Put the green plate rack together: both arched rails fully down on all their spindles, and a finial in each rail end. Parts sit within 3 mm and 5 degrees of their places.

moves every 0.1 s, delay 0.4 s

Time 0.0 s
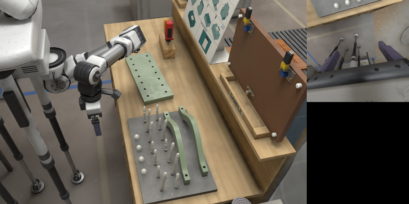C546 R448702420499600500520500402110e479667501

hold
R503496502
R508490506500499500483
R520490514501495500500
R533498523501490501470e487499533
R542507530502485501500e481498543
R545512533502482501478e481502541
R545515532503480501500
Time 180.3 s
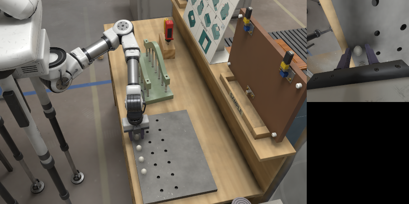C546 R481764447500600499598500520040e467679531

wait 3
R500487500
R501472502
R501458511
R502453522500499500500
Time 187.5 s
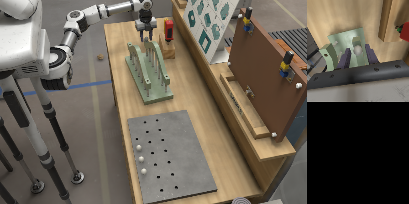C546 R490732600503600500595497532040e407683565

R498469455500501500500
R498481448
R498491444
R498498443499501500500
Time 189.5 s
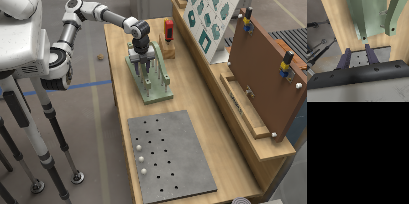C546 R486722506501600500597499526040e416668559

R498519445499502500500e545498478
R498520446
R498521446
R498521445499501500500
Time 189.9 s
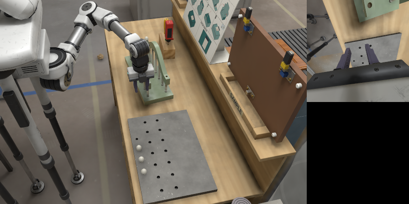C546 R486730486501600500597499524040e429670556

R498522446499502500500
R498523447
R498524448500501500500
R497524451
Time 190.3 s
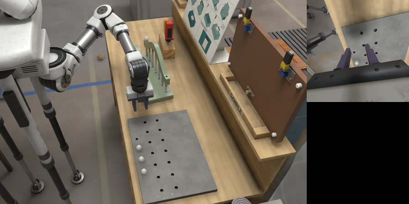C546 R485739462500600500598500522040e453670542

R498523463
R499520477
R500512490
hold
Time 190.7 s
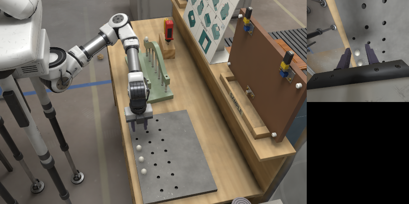C546 R484747443500600500598500520040e466672529

hold
hold
hold
R500510500
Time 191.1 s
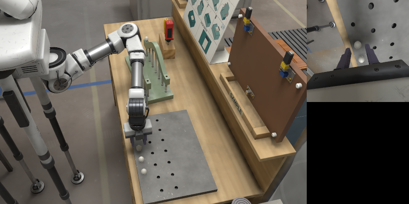C546 R484755432500600500598500520040e474676519

R500519500
R500523500
R500520500
R500512500
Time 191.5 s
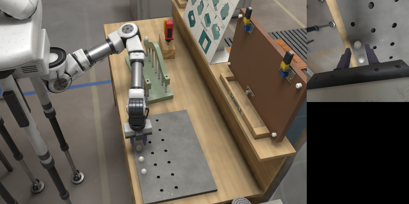C546 R484756432500600499598500520040e475676519

hold
R500500500
R500500500500500500460
hold
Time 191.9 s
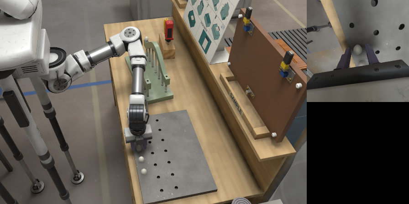C546 R484763432500600499598500520040e476680518

hold
hold
hold
hold
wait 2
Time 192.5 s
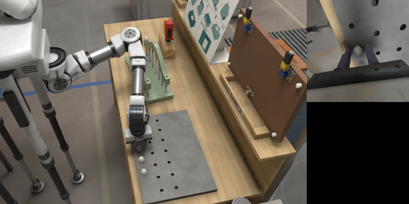C546 R484764432500600499598500520032e476680518

R500487501
R500473504
R499461515
R498458528
R497459541500499500500
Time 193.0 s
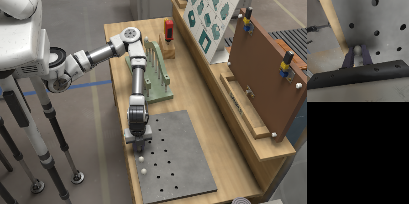C546 R484762432500600499598500520021e476679518

R496464547
R495468551
R495471552500499500500
R494474554500498500500
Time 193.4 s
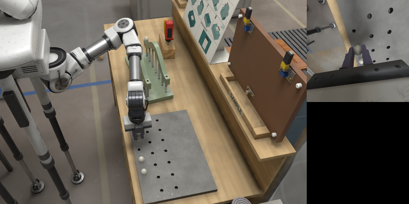C546 R483746442500600499598500521021e466671529

R494476554e448502535
R494477555501498501500e448505531
R495477556
R495478556501498500500
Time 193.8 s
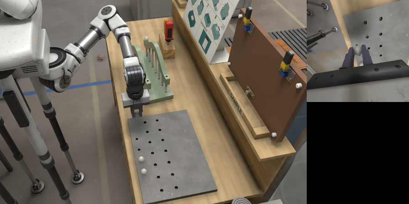C546 R481736460501600499598500522021e452667542

R495479556
R494480556
R494481557501499500500
R494481557501498500500
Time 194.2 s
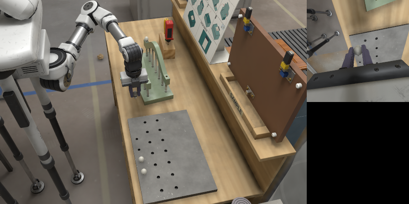C546 R478725485501600499597499524021e424669557

R494482557
R494482557
R494483557500499500500e464492497
R494484558500498500500e467488495
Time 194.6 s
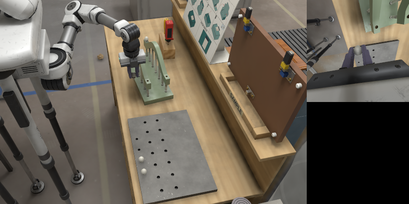C546 R476717507502600499597499526021e405672562

R493485558501498500500
R493487558501498500500
R494490558e481490494
R494492559e483487493
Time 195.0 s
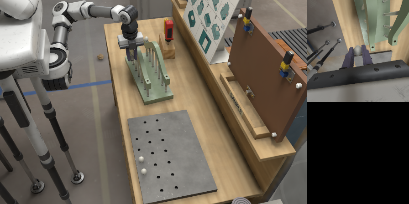C546 R474711527502600499596499527021e394673563

R493493559501499500500e490494496
R493498559501498500500
R494504559
R494513557501499500500
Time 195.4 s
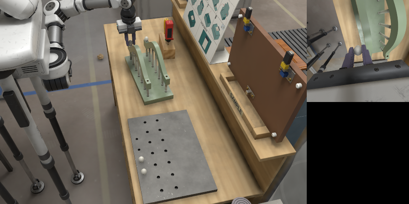C546 R471705554502600499596498529021e383669560

R495522553
R496535543501499500500
R497545532
R499545518
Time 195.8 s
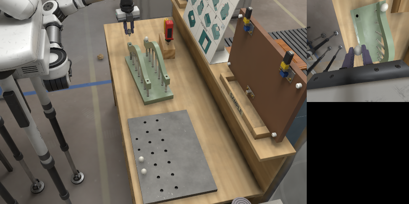C546 R468706577503600500595498530021e382672561

R500536508
R501520501
hold
hold
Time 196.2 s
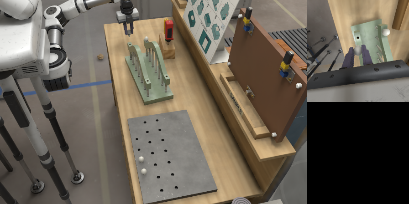C546 R466719591502600500595498531021e382678563

R500500500
hold
R500503500
R500509500
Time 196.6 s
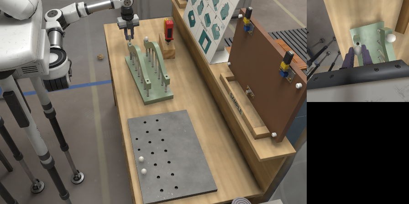C546 R466726592503600501595497532021e381683564

R500514500
R500515500
R500513500
R500512500
R500510500
hold
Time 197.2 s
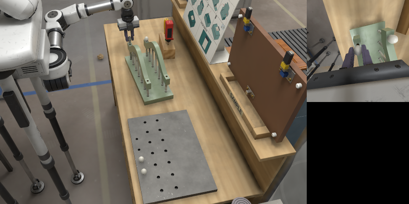C546 R466730592503600501595497532021e381685564

hold
R500501500500500500519
hold
hold
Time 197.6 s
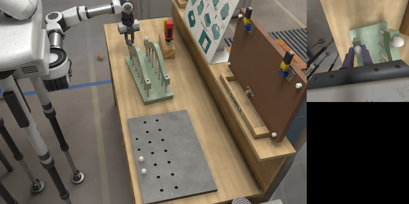C546 R466734592503600501595497532021e381687564

hold
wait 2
R500500500
hold
hold
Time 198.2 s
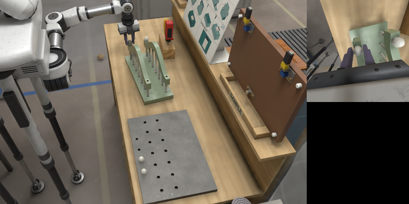C546 R466735592503600501595497532040e380687564

R500486500
R500472499
R500456494
R501450487
R502452473
R504462460
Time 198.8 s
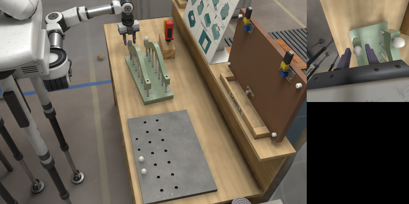C546 R466732592503600501595497532040e381685564

R506475450500501500500
R506484445
R507493442500501500500
R507499441499501500500
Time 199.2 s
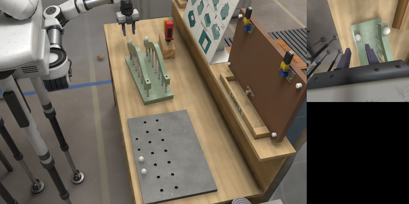C546 R467715587503600501595497531040e381677562

R507504441499502500500
R507506441
R507508441
R507510442499501500500e517492500
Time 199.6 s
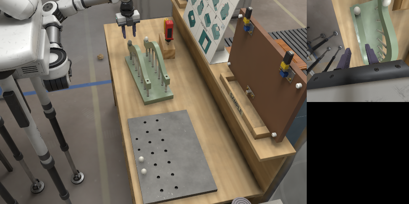C546 R469708562503600502595497530040e381671561

R508512442499502500500e520491500
R507513442e526491499
R507515442499501500500e530491498
R507515443499501500500e537501501
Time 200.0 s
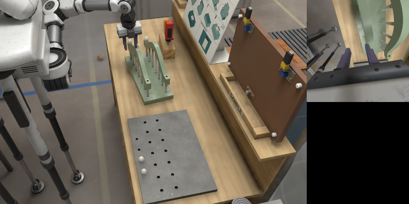C546 R472710538502600501596498529040e387668560

R507516443499502500500e545510502
R507517443
R507518443
R507517443499501500500e555508491
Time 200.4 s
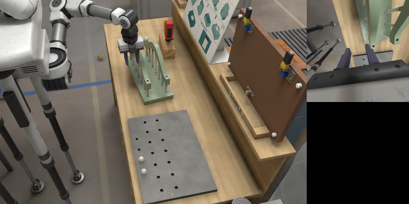C546 R475715518502600501596498527040e395665560

R507518443499502500500e559512488
R507519444
R507519444500501500500
R506519444500501500500
